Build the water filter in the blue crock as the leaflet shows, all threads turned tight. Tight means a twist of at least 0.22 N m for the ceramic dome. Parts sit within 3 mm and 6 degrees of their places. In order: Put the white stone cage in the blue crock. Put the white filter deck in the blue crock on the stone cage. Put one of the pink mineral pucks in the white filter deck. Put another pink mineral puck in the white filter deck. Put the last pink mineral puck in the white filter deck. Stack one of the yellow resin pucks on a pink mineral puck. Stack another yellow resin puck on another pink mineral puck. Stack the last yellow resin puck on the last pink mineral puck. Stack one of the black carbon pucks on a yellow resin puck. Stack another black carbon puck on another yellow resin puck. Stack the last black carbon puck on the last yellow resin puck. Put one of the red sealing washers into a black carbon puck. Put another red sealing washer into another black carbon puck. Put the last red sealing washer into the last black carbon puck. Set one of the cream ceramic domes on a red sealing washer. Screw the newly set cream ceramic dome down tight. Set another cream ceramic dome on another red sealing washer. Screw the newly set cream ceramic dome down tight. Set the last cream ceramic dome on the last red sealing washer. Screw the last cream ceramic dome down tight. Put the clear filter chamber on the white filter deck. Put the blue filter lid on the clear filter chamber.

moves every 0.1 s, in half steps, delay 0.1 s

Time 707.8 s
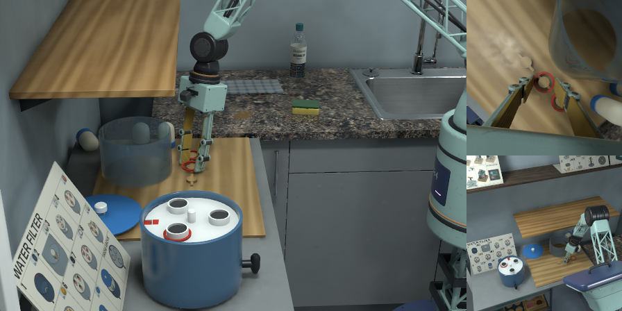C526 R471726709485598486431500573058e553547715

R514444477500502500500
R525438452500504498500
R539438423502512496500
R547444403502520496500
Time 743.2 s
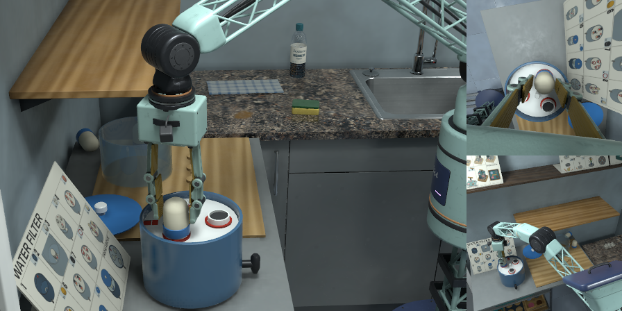C526 R473680562500600500401500514063e566561626

R500500500500420500500
R500500500500420500500
R500500500500422500500
R500500500500422500500
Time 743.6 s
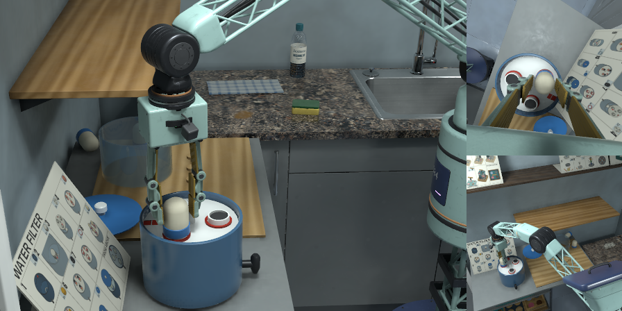C526 R473679562500600500408500461063e566561626

R500500500500420500500
R500500500500420500500
R500500500500422500500
R500500500500422500500
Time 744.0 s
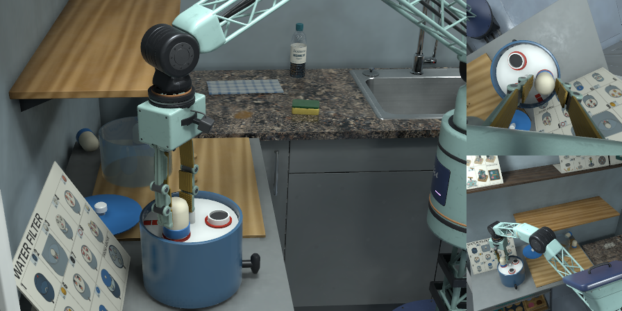C526 R473680562500600500454500411063e566561626

R500500500500420500500
R500500500500424500476
R500500500500452500500
R500500500500484500500
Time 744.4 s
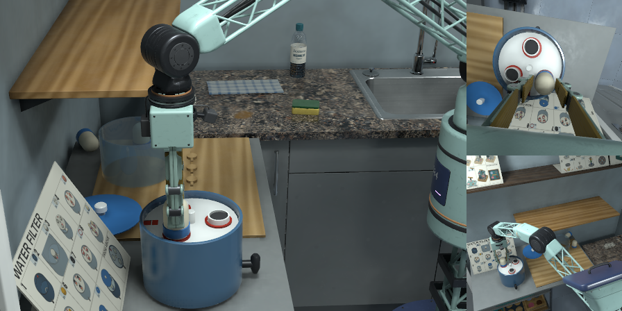C526 R473680562500600500513500401063e566561626

hold
hold
hold
hold
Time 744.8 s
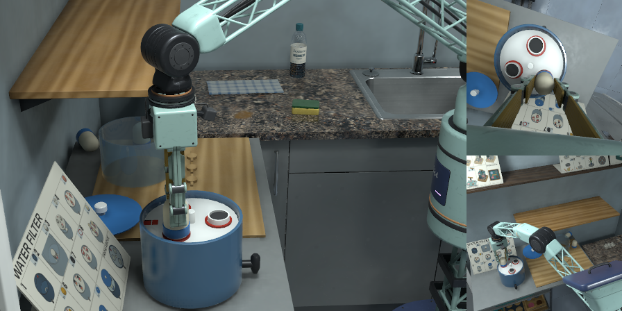C526 R473679562500600500520500402051e566561626

hold
R500502500500534500500
R500502500500568500500
R500502500500580500500
R500502500500580500500
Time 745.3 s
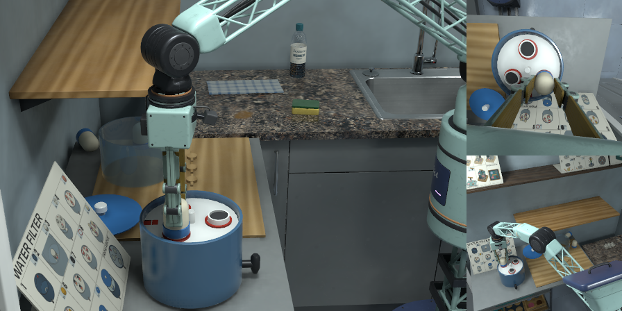C526 R473679562500600500494500400051e566561626

R500502502500580500500
R500502502500580500500
R500502502500578500500
R500502500500578500500
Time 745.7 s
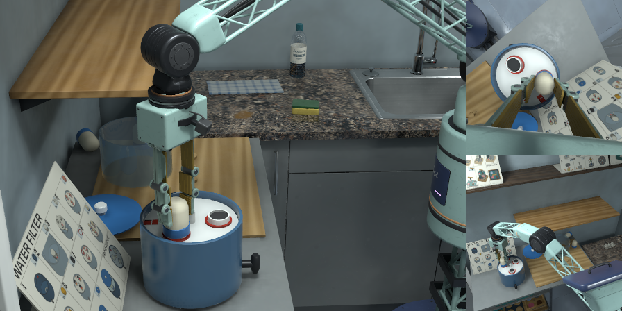C526 R473680562500600500431500427051e566561626

R500502500500580500500
R500502500500580500500
R500502500500580500500
R502502502500580500500
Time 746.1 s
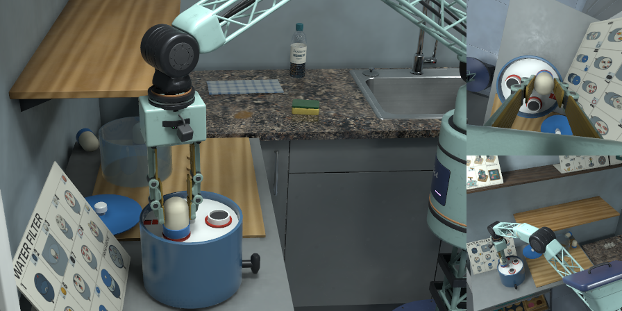C526 R473680562500600500404500473051e566561626

R502502502500578500500
R500502500500578500500
R500502500500580500500
R500502500500580500500
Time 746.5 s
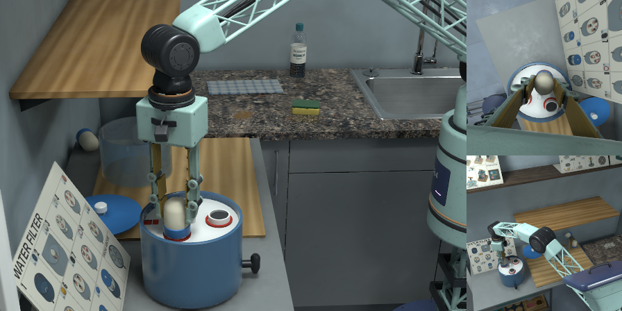C526 R473680562500600500409500541051e566561626

R500502500500580500500
R500502500500580500500
R500502500500578500500
R500502500500578500500
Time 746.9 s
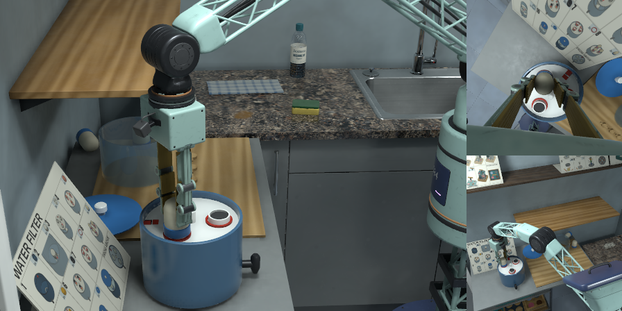C526 R473680562500600500443500582051e566561626

R500502500500580500500
R500502500500580500500
R500502498500580500500
R500502498500578500500
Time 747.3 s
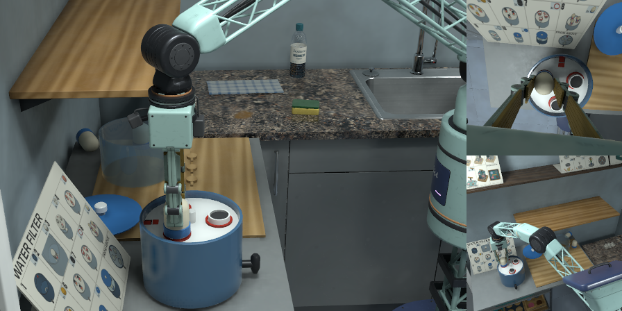C526 R473680563500600500509500600051e566561626

R500502498500578500500
R500502498500580500500
R500502498500580500500
R500502498500580500500
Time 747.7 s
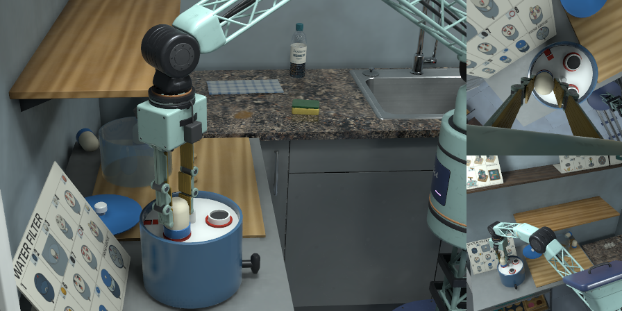C526 R473680563500600500559500581051e566561626

R500502498500580500500
R500502498500578500500
R500502498500578500500
R500502498500580500500
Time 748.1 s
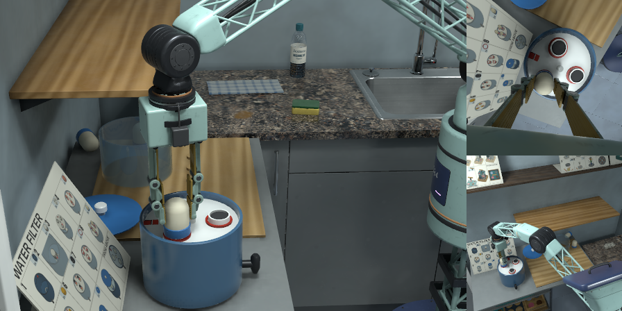C526 R473680563500600500597500525051e566561626

R500502498500580500500
R500502498500578500500
R500502498500578500500
R498502498500580500511
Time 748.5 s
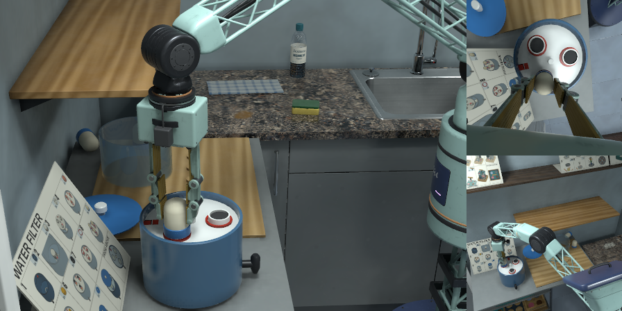C526 R473680563500600500596500472051e566561626

R498502498500558500500
R498502498500524500500
hold
R500498500
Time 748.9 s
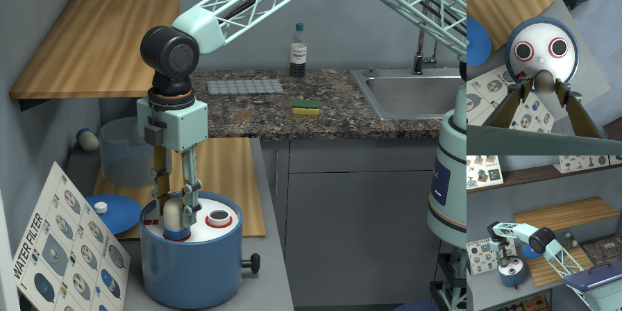C526 R473680562500600500576500435062e566561626

R500498500498478500500
R500498500498446500500
R500500500500426500500
R500500500500420500500
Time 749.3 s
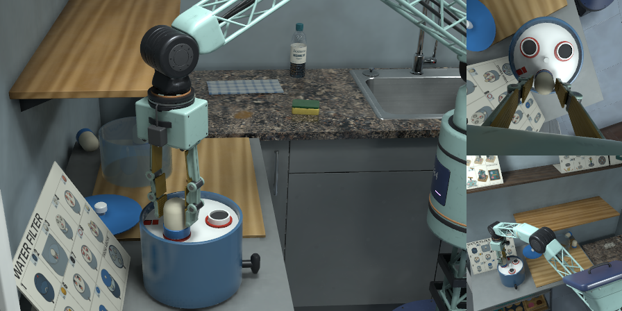C526 R473680562500600500591500458063e566561626

R500500500500420500500
R500500502500420500500
R500500500500420500500
R500500500500420500500
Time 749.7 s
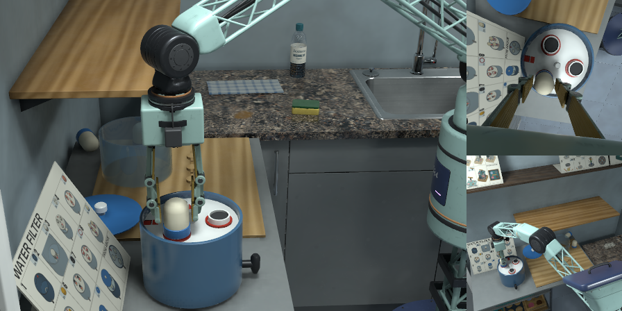C526 R473680562500600500599500511063e566561626

R500500500500420500500
R500500500500422500500
R500500500500422500500
R500500500500420500500
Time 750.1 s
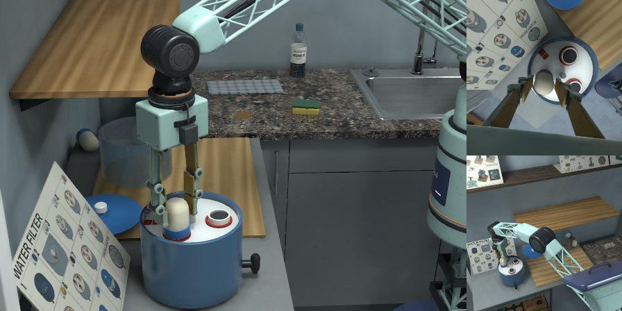C526 R473680562500600500569500572063e566561626

R500500500500420500500
R500500500500422500500
R500502500500422500500
R500500500500420500500
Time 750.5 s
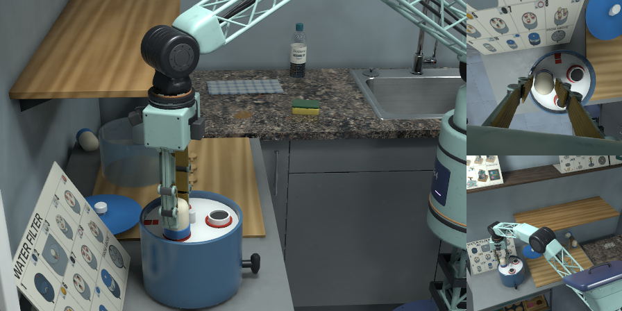C526 R473680562500600500515500599063e566561626

R500500500500420500500
R500500500500422500500
R500500500500422500500
R500500500500420500500
